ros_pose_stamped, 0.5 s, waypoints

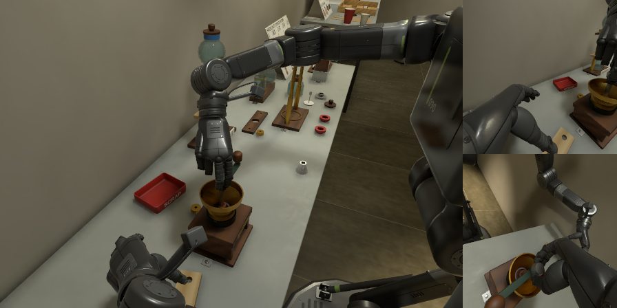R 457 49 210, 0 0 -100, -37 93 0, 20, tips 16 29 124, 24 63 125, 6 65 125, -10 42 56, -22 41 51. L 519 253 162, -5 -56 -83, -92 34 -17, 96, tips 15 12 123, 21 -106 124, 4 -106 125, -13 -107 122, -28 -104 102. Base. Camera 311 547 650, 20 -79 -58, -96 -26 2
right_pose: {position: {x: 0.4571, y: 0.0494, z: 0.2102}, orientation: {x: -0.190, y: 0.982, z: -0.001, w: 0.001}}
right_gripper: {position: 0.0199}
right_thumb: {thumb_x: 0.0159, thumb_y: 0.0290, thumb_z: 0.1238}
right_index: {index_x: 0.0243, index_y: 0.0634, index_z: 0.1248}
right_middle: {middle_x: 0.0062, middle_y: 0.0646, middle_z: 0.1248}
right_ring: {ring_x: -0.0096, ring_y: 0.0420, ring_z: 0.0561}
right_little: {little_x: -0.0217, little_y: 0.0413, little_z: 0.0512}
left_pose: {position: {x: 0.5186, y: 0.2529, z: 0.1625}, orientation: {x: 0.525, y: -0.798, z: 0.230, w: 0.184}}
left_gripper: {position: 0.0960}
left_thumb: {thumb_x: 0.0150, thumb_y: 0.0120, thumb_z: 0.1231}
left_index: {index_x: 0.0211, index_y: -0.1056, index_z: 0.1242}
left_middle: {middle_x: 0.0040, middle_y: -0.1062, middle_z: 0.1253}
left_ring: {ring_x: -0.0126, ring_y: -0.1069, ring_z: 0.1215}
left_little: {little_x: -0.0281, little_y: -0.1044, little_z: 0.1022}
base: {forward: 0.0000, left: 0.0000, turn_left: 0.000}

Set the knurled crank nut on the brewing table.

right_pose: {position: {x: 0.4582, y: 0.0500, z: 0.2138}, orientation: {x: -0.493, y: 0.870, z: -0.001, w: -0.002}}
right_gripper: {position: 0.0051}
right_thumb: {thumb_x: 0.0168, thumb_y: 0.0453, thumb_z: 0.1190}
right_index: {index_x: 0.0228, index_y: 0.0552, index_z: 0.1223}
right_middle: {middle_x: 0.0060, middle_y: 0.0565, middle_z: 0.1218}
right_ring: {ring_x: -0.0097, ring_y: 0.0421, ring_z: 0.0557}
right_little: {little_x: -0.0211, little_y: 0.0406, little_z: 0.0521}
left_pose: {position: {x: 0.5185, y: 0.2535, z: 0.1621}, orientation: {x: 0.525, y: -0.798, z: 0.230, w: 0.184}}
base: {forward: 0.0000, left: 0.0001, turn_left: 0.000}
